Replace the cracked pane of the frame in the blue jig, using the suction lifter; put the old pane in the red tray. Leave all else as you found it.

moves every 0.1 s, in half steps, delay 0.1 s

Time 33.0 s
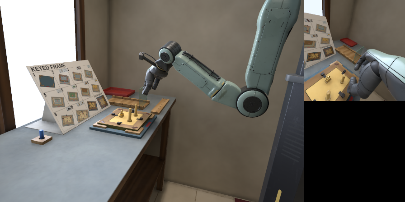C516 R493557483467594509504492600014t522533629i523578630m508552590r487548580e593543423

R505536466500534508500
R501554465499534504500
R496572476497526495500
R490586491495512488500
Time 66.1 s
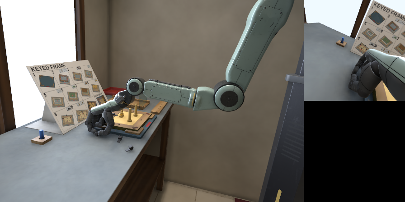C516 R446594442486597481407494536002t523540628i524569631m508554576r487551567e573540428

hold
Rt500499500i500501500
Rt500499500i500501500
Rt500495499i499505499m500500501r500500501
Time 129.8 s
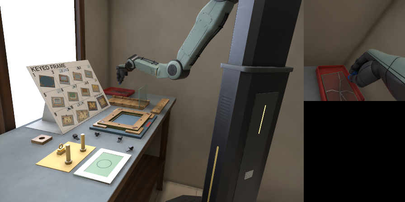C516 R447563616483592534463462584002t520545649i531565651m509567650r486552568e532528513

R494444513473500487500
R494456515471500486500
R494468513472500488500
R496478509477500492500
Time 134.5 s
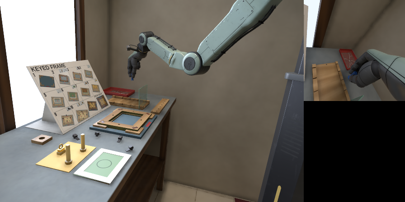C516 R475549562496600507460492591002t520545649i531565651m508566650r486552568e554520471

R599500479485514517500
R594502480480520520500
R579506482479522523500
R564508486479524523500
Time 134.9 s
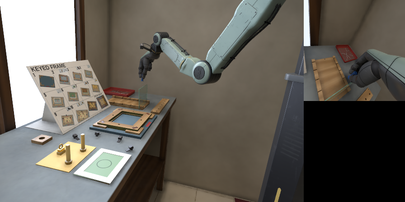C516 R491548557485599499470496595002t520545649i531565651m508566650r486552568e564527467

R554510485477524523500
R544508483478524521500
R538506481480524522500
R532506480480524522500
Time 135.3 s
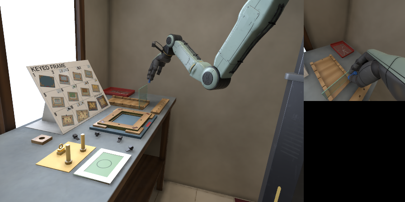C516 R503550554464593487490510599002t520545649i531565651m508566650r486552568e574532462

R528506479480524520500
R521504477480522520500
R519506474480524520500
R520506478480524520500
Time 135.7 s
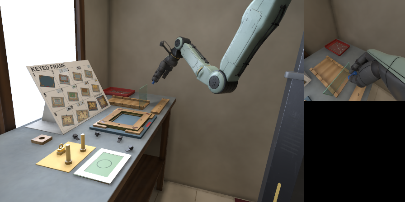C516 R509551551447583481505525597002t520545649i531565651m508566650r486552568e579535458

R524510486480524520500
R526512495478524519500
R526514496478524519500
R524514496478524519500
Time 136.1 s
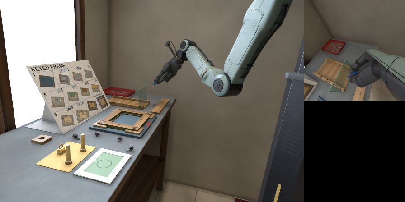C516 R512552548434572481517539591002t520545649i531565651m508566650r486552568e582536455

R522514494478524519500
R519514493478524519500
R515514490478524519500
R514512487478524519500
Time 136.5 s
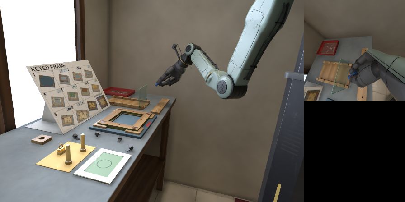C516 R516555547419557484526559577002t520545649i531565651m508566650r486552568e586538451

R510512484479524517500
R510512486479524517500
R511514490477524517500
R512516493477524517500
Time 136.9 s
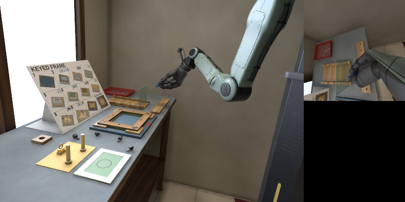C516 R517557545410543492530574560002t520545649i531565651m508566650r486552568e589540447

R510518494476524519500
R508518492476524519500t500512496i497491496
R506516491477524517500
R504516491477524517500
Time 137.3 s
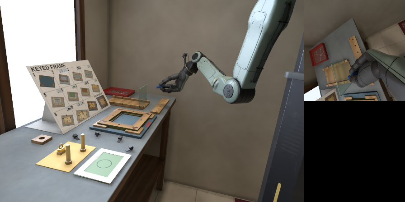C516 R518560544405530503529587539002t519544649i531565650m508567649r486552568e590541443

R501520490477524517500
R500522492477524517500
R498522493477524517500
R495526495475522516500
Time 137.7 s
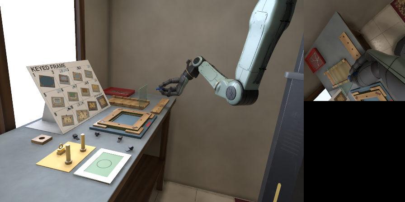C516 R518563544403521514523595521002t519544649i530565650m508567650r486552568e591541441

R487530494475522516500
R473542499480518513500
R462552502487512509500
R465542507495508505500
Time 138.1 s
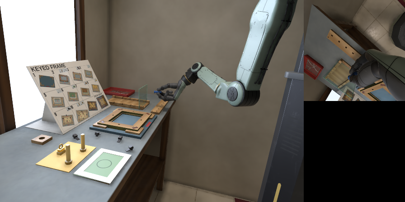C516 R515570544405513527514599500002t519544649i530565650m508567650r486552568e591541439

R476528506
R487514503
R494506500
R498502499
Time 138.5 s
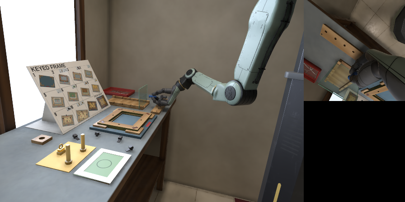C516 R508577545405512530511599497002t519544649i530565650m508567650r486552568e589541441

hold
hold
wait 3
R503500497
R505502497
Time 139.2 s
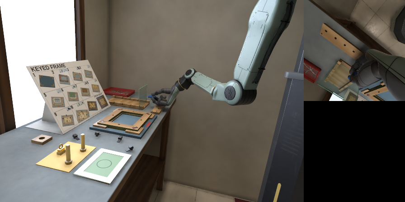C516 R508577545405512530512599497002t519544649i530565650m508567650r486552568e589541441

hold
R502500499
hold
R498500499
R486500505498500499500
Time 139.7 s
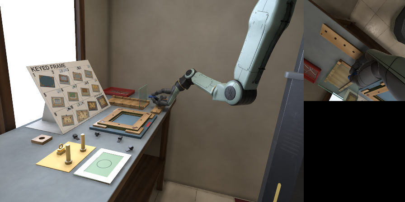C516 R508577545405512530512599497002t519544649i530565650m508567650r486552568e589541441

R473500509499500498500
R467502514499500496500
R470502513499500496500
R477500508t502512497i499492497
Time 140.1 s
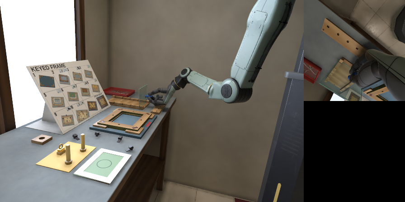C516 R501578548406515530514599496002t519544649i530565650m508567650r486552568e586540446

R487500503
R494500500498500499500
R498500499
hold
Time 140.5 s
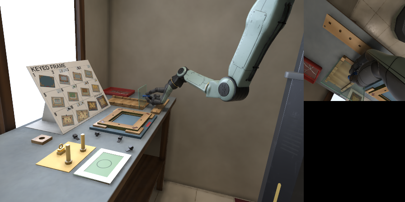C516 R499577549406515530515599495002t519545649i531565650m508567650r486552568e585539448

hold
R503504497502500507500
R509504496505500512500
R511502497503500511500
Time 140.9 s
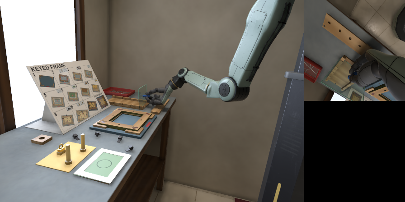C516 R499578549405511530510599497002t519545649i531565650m508567650r486552568e586539447

R509496498502500507500
R505488497
R503482497501500502500
R502474499
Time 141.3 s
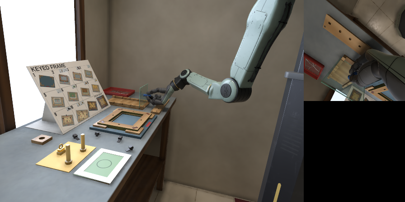C516 R500575549405507530507600498002t519545649i531565650m508567650r486552568e587540446

R502470499
R502466499
R501464496502498501500
R503460488507492498500
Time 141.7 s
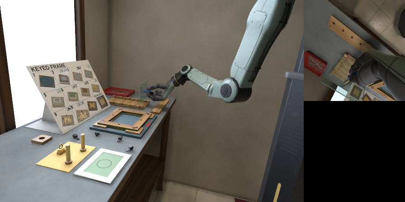C516 R500568549405507529507600498002t519545649i531565650m508567650r486552568e587540446

R506462479514484493500
R504470476521478491500
R500478477523476492500t503512496m500495498
R496484476523474492500
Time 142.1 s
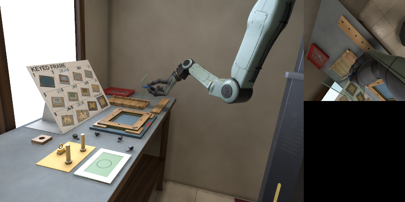C516 R501562544402510518512599511002t519545649i531565650m508567650r486552568e587540445

R495488478525474490500
R495490478525474490500
R494490478525474492500
R494492478523474492500
